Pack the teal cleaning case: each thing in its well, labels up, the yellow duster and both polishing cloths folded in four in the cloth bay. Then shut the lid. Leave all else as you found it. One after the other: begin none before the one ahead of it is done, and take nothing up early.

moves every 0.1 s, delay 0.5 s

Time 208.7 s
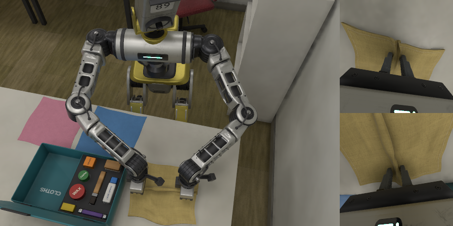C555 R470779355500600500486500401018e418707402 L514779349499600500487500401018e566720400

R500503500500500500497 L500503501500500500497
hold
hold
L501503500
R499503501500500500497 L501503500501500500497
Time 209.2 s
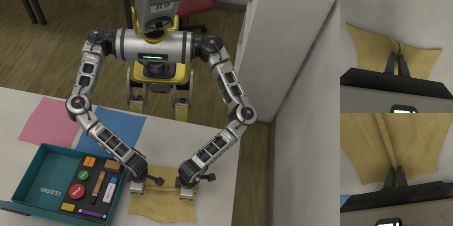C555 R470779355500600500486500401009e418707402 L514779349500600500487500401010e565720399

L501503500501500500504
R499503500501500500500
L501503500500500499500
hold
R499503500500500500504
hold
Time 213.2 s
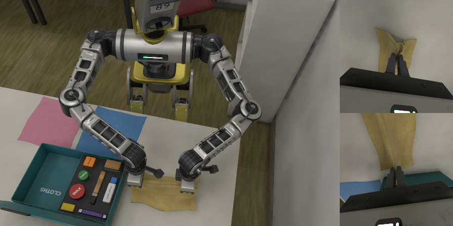C555 R470761355500600500487500401005e415697402 L514761349500600500487500401008e567711398

R499487500 L500487500
R500489500 L500488500
R500490500 L500490500
R500492500 L500492500
R500494500 L501494500
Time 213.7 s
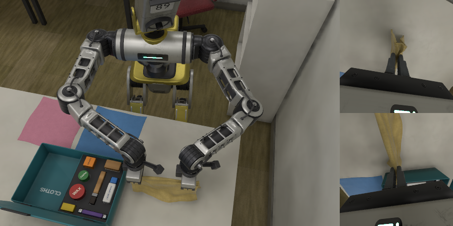C555 R470751355500600500487500401005e415692402 L514752349500600500487500401008e567707397

hold
R500499500
L500500500
hold
hold
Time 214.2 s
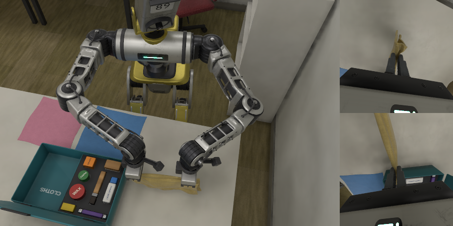C555 R470746355499600500487500401005e416690402 L514746349500600500487500401008e567705397

hold
hold
hold
hold
hold
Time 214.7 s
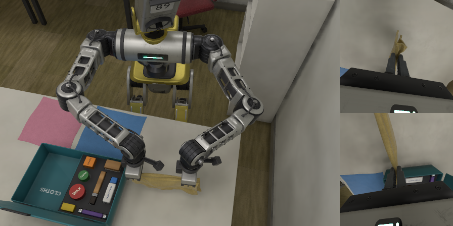C555 R470746355499600500487500401005e416690402 L514746349500600500487500401008e567705397

hold
hold
hold
hold
hold
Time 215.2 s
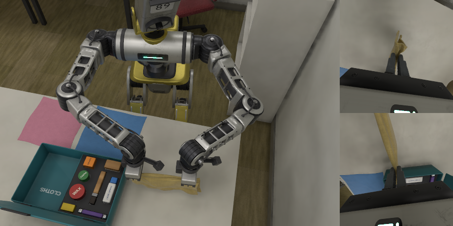C555 R470746355499600500487500401005e416690402 L514746349500600500487500401008e567705397

hold
hold
hold
hold
hold
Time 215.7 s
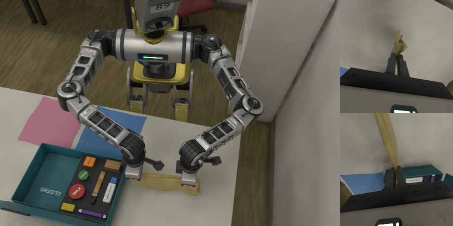C555 R470746355499600500487500401005e416690402 L514746349500600500487500401008e567705397

hold
hold
hold
hold
R500502503 L501502502
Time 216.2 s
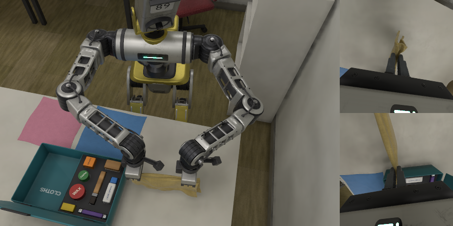C555 R470746355499600500487500401005e416690402 L514746349500600500487500401008e567705397

R500504505 L501504505
R501506507 L501506507499500500500
R501508509499500500500 L501508509
R501509510 L502510510499501500500
R501510511499500500500 L501510511
R501510512499500500500 L501510512498500500500
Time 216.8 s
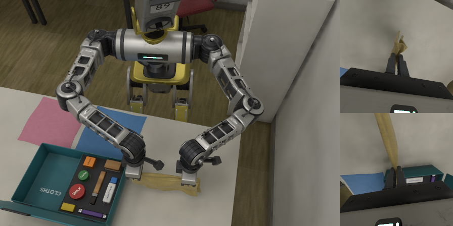C555 R470746356499600500487500401005e415690402 L514746350500600500487500401008e567705397

R501511513499500500500 L502511513
R501510513498500500500 L502511513498500500500
R502511512498500500500 L502511512
R501511512498500500500 L502511512498500500500
R501511512498500500500 L502511512498500500500
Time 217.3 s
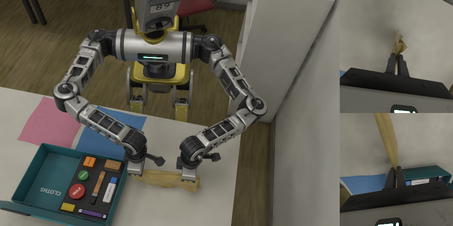C555 R470751361499600498487498401005e411692403 L515751355500600498487498401008e572708400

R502511513498500500500 L502511512498500500500e511502507
R502511513498500500500 L502510512498500500500
R501510512498500501500 L502510512498500500500
R501510512498500501500 L502511512498500500500
R502511512498500500500 L502511512497500501500
